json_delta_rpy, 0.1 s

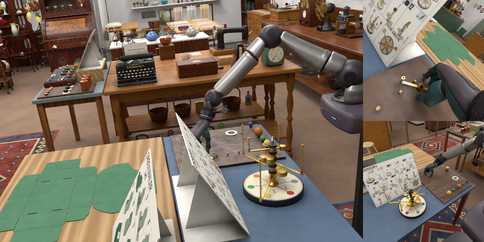R 678 7 32, -7 12 -99, 85 53 0, 23, tips 15 21 124, 15 74 125, 6 44 74, -10 40 66, -21 39 59. Base. Camera 773 1422 736, -1 -93 -36, -99 5 -9

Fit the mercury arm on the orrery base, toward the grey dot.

{}
